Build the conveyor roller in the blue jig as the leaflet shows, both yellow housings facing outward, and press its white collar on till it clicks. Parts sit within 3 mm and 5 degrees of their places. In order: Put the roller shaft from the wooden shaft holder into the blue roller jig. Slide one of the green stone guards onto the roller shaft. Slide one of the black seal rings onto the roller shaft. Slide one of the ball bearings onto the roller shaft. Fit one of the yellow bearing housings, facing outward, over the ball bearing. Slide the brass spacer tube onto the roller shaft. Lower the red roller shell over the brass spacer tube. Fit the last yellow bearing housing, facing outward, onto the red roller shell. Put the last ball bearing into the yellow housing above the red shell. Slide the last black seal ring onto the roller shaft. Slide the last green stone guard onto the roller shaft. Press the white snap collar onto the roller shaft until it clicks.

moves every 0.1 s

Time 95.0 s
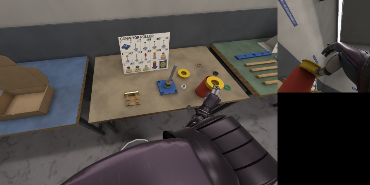C558 R612628330555511583509401507050t512508604i520570605m506571605r492534556l482533550e539627249

R499517499507507489500e508498521
R498513499505505492500e508498516
R498506499503502496500e505499510
Re502500504
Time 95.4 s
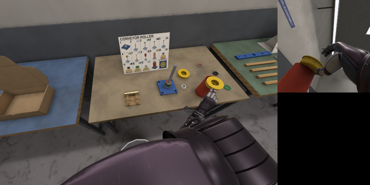C558 R611633329561499579500400500050t512508604i520570605m506571605r492534556l482533550e542626256

hold
hold
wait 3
R505500508
R511500515
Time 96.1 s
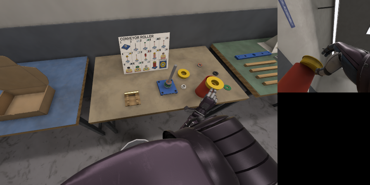C558 R612633330561500580500400500050t512508604i520570605m506571605r492534556l482533550e543626257

R512499517
R510500515
R508499513
R507499510
